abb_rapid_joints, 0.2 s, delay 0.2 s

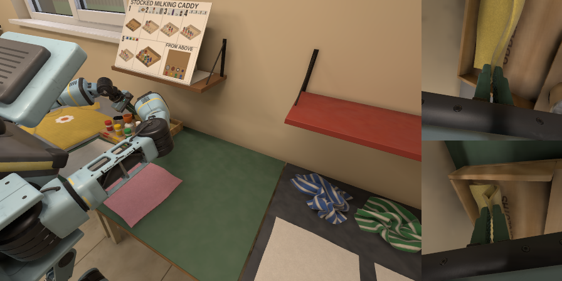R joints 133 11 -100 66 -103 58 -31, 734 -21 77, 55 17 -81, -83 0 -56, 6. L joints 118 32 -73 77 -114 69 -50, 736 187 80, 55 -18 -82, -83 1 -56, 6. Torso joints 286. Base. Camera 58 -664 607, 73 38 -57, 50 -87 5
T_ROB_R: MoveAbsJ [133.0,11.1,-100.1,66.0,-103.0,58.3,-31.4], vmax, fine, tool0;
T_ROB_R: g_MoveTo 5.9;
T_ROB_L: MoveAbsJ [117.5,32.4,-72.8,76.6,-113.6,69.2,-50.4], vmax, fine, tool0;
T_ROB_L: g_MoveTo 5.7;
Set_torso [285.7];
Set_base [0.0,0.0,0.0];

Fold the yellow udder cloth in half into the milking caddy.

T_ROB_R: MoveAbsJ [132.0,10.1,-98.6,63.2,-97.8,61.8,-35.2], vmax, fine, tool0;
T_ROB_R: g_MoveTo 0.9;
T_ROB_L: MoveAbsJ [117.7,31.3,-72.7,73.9,-109.5,73.0,-52.2], vmax, fine, tool0;
T_ROB_L: g_MoveTo 7.4;
